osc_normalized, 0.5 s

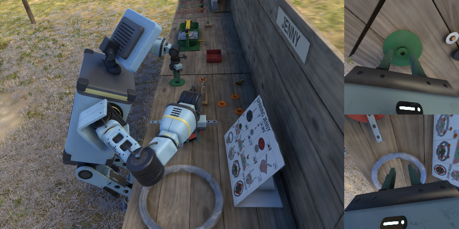R 401 -327 1047, 0 -1 -100, 97 -25 0, 34. L 477 479 888, 0 0 -100, 27 -96 0, 46. Base. Camera 239 -1089 1811, 9 78 -62, 98 -18 -8

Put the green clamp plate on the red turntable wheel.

[0.000, 0.000, 0.000, 0.000, 0.000, 0.000, 0.39, -0.001, -0.014, -0.108, 0.000, 0.000, 0.000, 0.17, 0.000, 0.000, 0.000]
